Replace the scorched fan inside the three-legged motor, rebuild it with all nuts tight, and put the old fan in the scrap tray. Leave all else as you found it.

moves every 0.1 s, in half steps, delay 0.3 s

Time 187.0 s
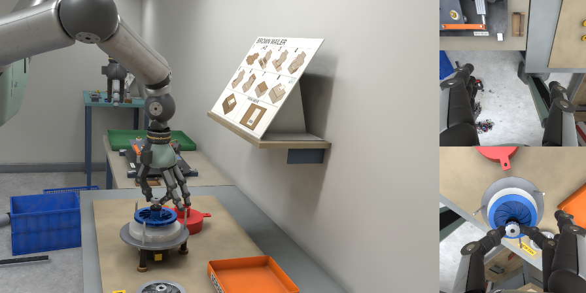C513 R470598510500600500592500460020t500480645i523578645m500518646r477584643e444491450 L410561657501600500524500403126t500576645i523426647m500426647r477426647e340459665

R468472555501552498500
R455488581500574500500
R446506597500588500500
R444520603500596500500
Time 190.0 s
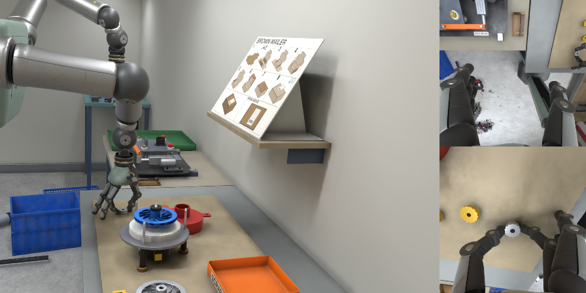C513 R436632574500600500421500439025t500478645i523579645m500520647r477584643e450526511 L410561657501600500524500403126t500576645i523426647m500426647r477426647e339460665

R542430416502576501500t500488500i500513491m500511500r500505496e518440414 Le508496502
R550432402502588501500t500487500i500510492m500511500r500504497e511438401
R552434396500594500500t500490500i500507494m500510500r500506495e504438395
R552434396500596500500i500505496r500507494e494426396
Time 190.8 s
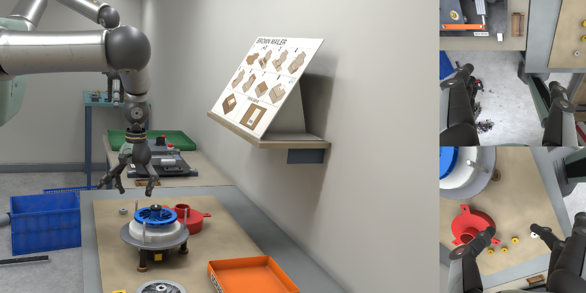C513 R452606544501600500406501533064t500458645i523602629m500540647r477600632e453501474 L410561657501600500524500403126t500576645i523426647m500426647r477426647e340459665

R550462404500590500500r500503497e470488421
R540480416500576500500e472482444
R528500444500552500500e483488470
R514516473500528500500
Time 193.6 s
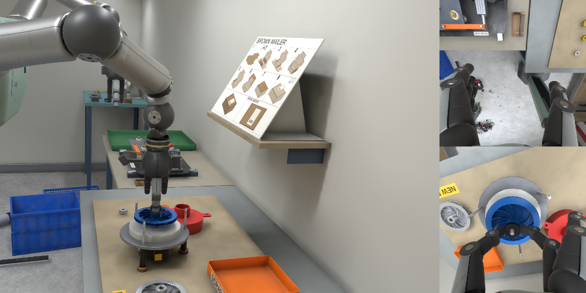C513 R470603510500600499486501599024t500478645i523593637m500519647r477592637e445498448 L410561657501600500524500403126t500576645i523426647m500426647r477426647e340459665

R448502596500456500500r500493504e527490580
R443522607500450500500r500493503e531504596
R441536608500450500500e529516610
R442540604500452500500e523518610
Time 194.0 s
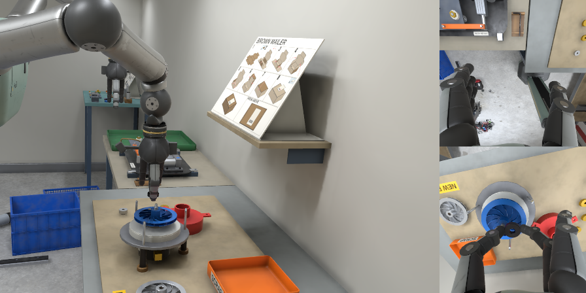C513 R464596520500600500469500595024t500478645i523584643m500519647r477584642e448494458 L410561656501600500524500403126t500576645i523426647m500426647r477426647e340459665

R440542604500450500500
R441546600500450500500
R443550600502452501500
R446552597502454501500
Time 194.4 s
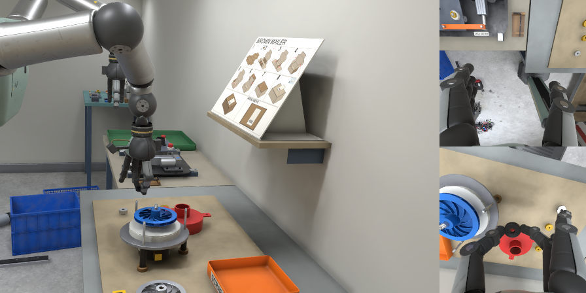C513 R452604544500600499436501577024t500478645i523584643m500519647r477578645e453497483 L410561657501600500524500403126t500576645i523426647m500426647r477426647e340459665

R453552580500460500500e484532601
R461550564500468500500
R476540541502480499500
R486532519502490499500
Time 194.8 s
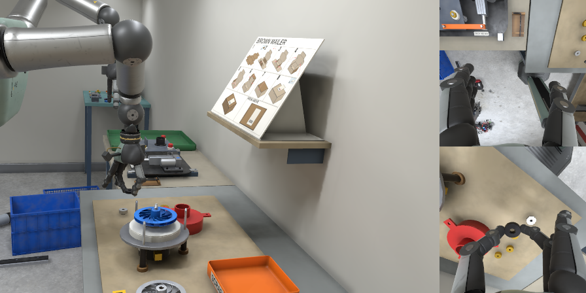C513 R440616566500600499413500550024t500478645i523584643m500519647r477578645e451505507 L410561657501600500524500403126t500576645i523426647m500426647r477426647e340459665

R497518503
hold
hold
hold
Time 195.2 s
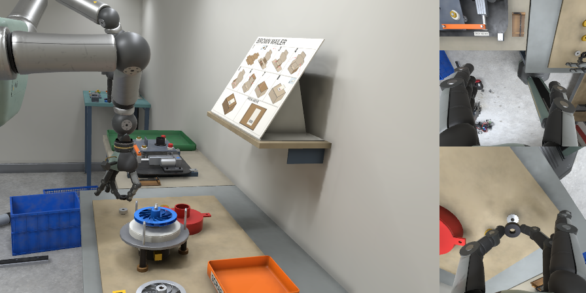C513 R435624574500600499407501538024t500478645i523584643m500519647r477578645e449511515 L410561657501600500524500403126t500576645i523426647m500426647r477426647e340459665

hold
R499510498
R499522496
R499526496
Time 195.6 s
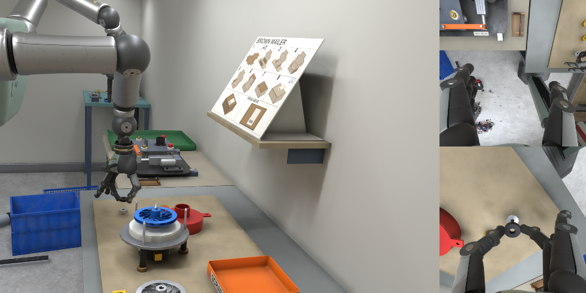C513 R435625574501600500407501538024t500478645i523584643m500519647r477578645e449511515 L410561657501600500524500403126t500576645i523426647m500426647r477426647e340459665

R499522498
R497518497
R499512498
R499508498
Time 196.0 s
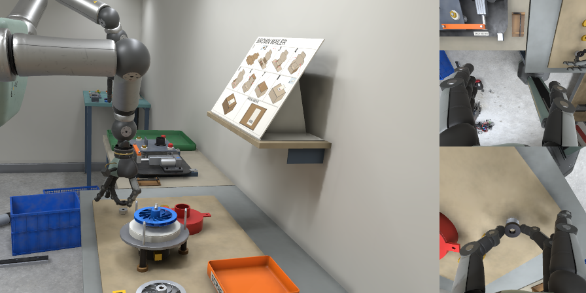C513 R435629574500600500407501538024t500478645i523584643m500519647r477578645e449514515 L410561657501600500524500403126t500576645i523426647m500426647r477426647e340459665

R499504498
hold
hold
Rt500507497i500504498m500489496
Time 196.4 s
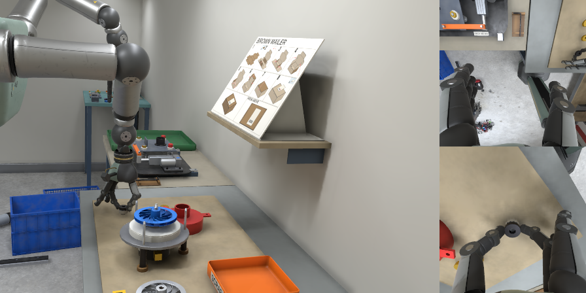C513 R435632574500600500407501538024t500478645i523584643m500519647r477578645e449516516 L410561657501600500524500403126t500576645i523426647m500426647r477426647e340459665

Rt500502499i500501499m500496499
R499496498t500499500i500499500m500501500
Ri500499501
R499496498t500499500
R499490498t500499500m500501500
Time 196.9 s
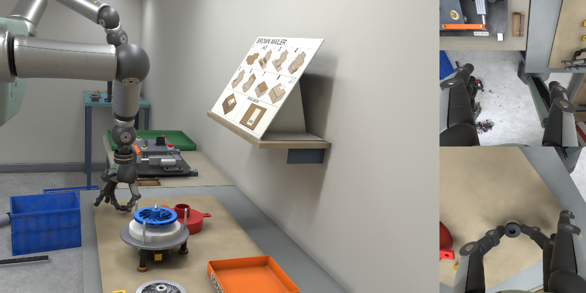C513 R435632574500600500407501538026t500477645i523584643m500521647r477578645e449516516 L410561657501600500524500403126t500576645i523426647m500426647r477426647e340459665

R499472498t500497500i500502499m500504500r500505498
R500452492500502500500t500493500i500508495m500507500r500511495
R514440466500514500500t500491500i500512491m500509500r500516491e511456461
R529434440500528500500t500489500i500509494m500510500r500516490e517454430
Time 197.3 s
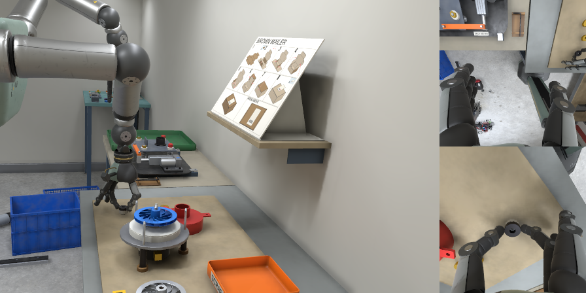C513 R435629574501600500407501538029t500475645i523585643m500523647r477579644e449514515 L410561657501600500524500403126t500576645i523426647m500426647r477426647e340459665

R545432415500538500500t500489500i500511491m500510500r500513491e518454405
R550436402499544502500i500509493r500509493e514458392
R554438397500548500500e506458383
R554442395500548500500t500498500i500504497r500502498e497466385
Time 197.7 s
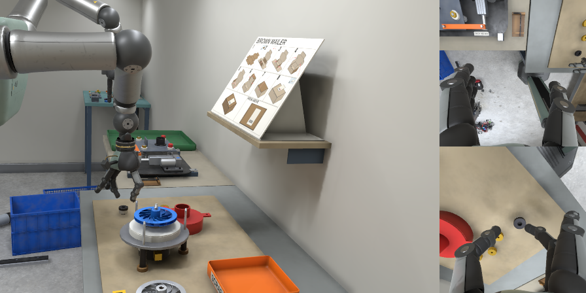C513 R441616563501600500416501554051t500465645i523595635m500533647r477597634e452504501 L410561657501600500524500403126t500576645i523426647m500426647r477426647e340459665

R552446394500548500500r500503497e488470387
R555448393500550500500e481474389
R553454392500550500500e475482397
R554458395500548500500i500502498e471488405
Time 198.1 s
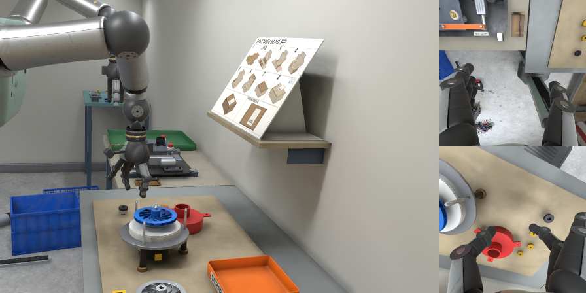C513 R454603540501600500441500581059t500461645i523602630m500537647r477600632e452496474 L410561657501600500524500403126t500576645i523426647m500426647r477426647e339460665

R550470404500544500500e472494424
R544484419500538500500
R528504445498524499500
R514518473498512499500
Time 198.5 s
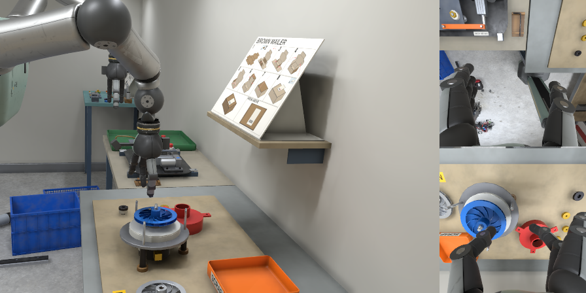C513 R466594518500600500473500596059t500461645i523601631m500537647r477600631e445493453 L410561657501600500524500403126t500576645i523426647m500426647r477426647e340459665

R503516490
R499506498500502500500
hold
hold
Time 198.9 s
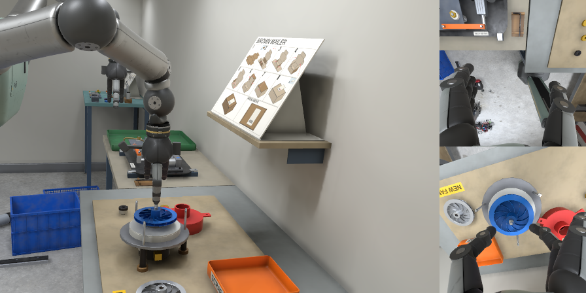C513 R470596511500600500485500599059t500461645i523601631m500537647r477600631e444495448 L410561656501600500524500403126t500576645i523426647m500426647r477426647e340459665

hold
hold
hold
R498516499t500504500i500502498m500496500r500502498
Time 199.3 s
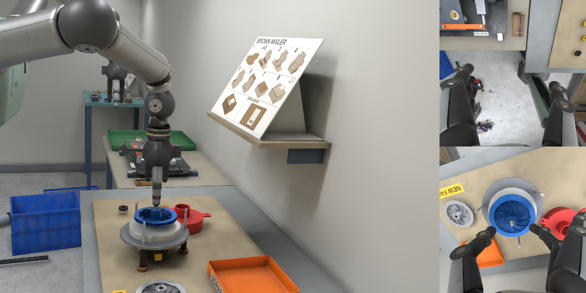C513 R470597511500600500486500599059t500461645i523601631m500537647r477600631e444495448 L410561657501600500524500403126t500576645i523426647m500426647r477426647e340459665

R499534498t500507500m500493500
R497536495t500510500m500490500
R497528497t500511500m500489500r500503497
R498518499t500512500m500488500
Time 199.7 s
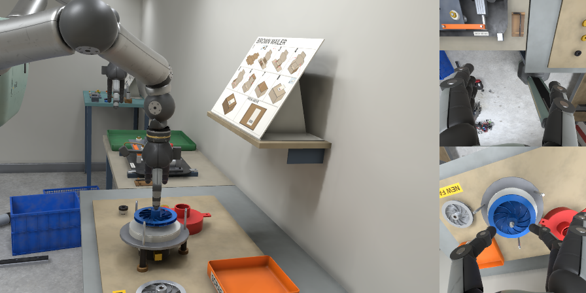C513 R470600511500600500486500599053t500463645i523601631m500534647r477600632e445498448 L410561657501600500524500403126t500576645i523426647m500426647r477426647e340459665

R498512499t500512500m500488500
Rt500512500m500494500
Rt500506500m500494500
Rt500501499m500498499
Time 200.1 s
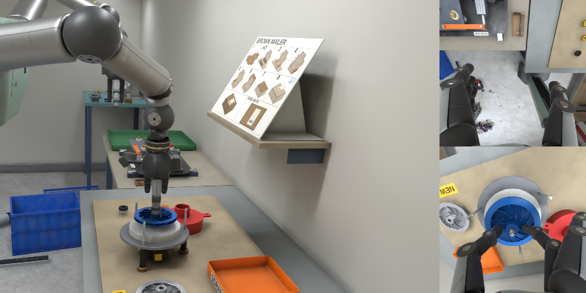C513 R470606510500600500486500599024t500477645i523600631m500519647r477599632e445500449 L410561657501600500524500403126t500576645i523426647m500426647r477426647e340459665

Rt500507497i500501499m500487495r500502498
Rt500514494i500498502m500477489r500499501
Rt500519492i500495504m500471486r500496503
Ri500493505r500495504
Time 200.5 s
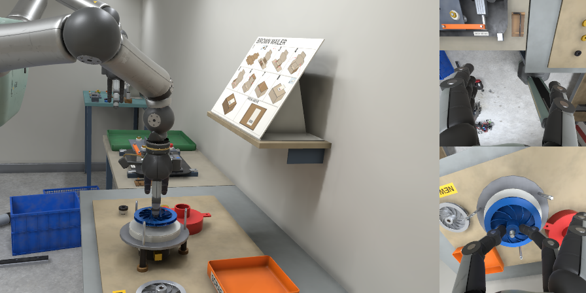C513 R470605510500600500486500599020t500480645i523600631m500517647r477599633e445500449 L410561657501600500524500403126t500576645i523426647m500426647r477426647e340459665

Ri500493505r500494504
R499496498i500493505m500473487r500494504
R499480498i500493504r500495504
R498462499i500493504r500494504
